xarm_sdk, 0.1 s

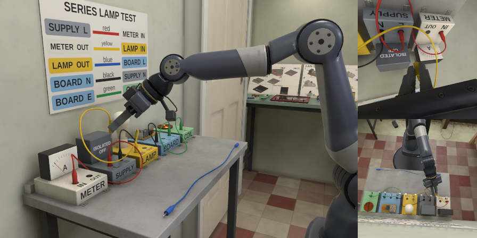R 661 214 164, 66 34 -67, -45 89 0, 11. Base. Camera 156 805 356, 45 -86 -22, -89 -46 0
arm.set_servo_cartesian([661.5, 213.9, 164.4, 179.8, 47.6, -153.1])
arm.set_gripper_position(82)
base.move(0.0, 0.0, 0.0)

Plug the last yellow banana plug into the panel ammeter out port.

arm.set_servo_cartesian([668.7, 244.0, 133.3, 179.8, 47.6, -147.2])
arm.set_gripper_position(0)
base.move(0.0, 0.1, 0.0)
